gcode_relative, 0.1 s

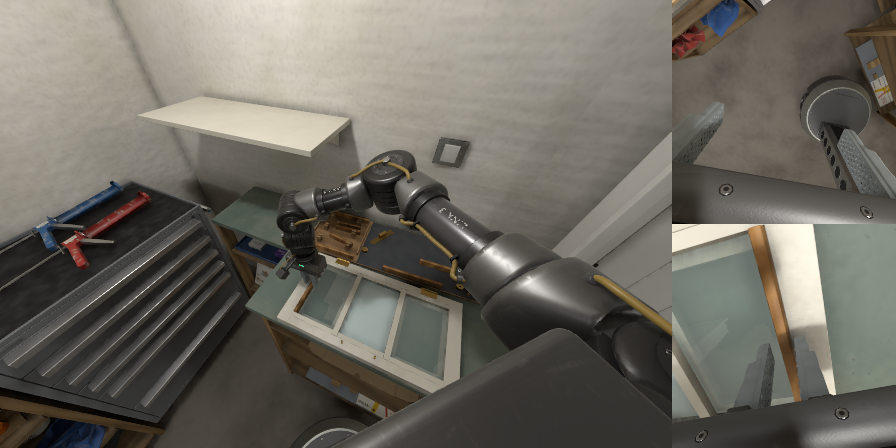R 533 -98 52, -5 -5 -100, 71 70 -7, 21. L 373 510 358, 0 0 -100, 0 -100 0, 110. Base. Head -21 43. Camera 127 -29 678, 68 -26 -68, -36 -93 0

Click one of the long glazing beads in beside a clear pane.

T1 G91 G1 X-0.6 Y0.5 Z-5.4
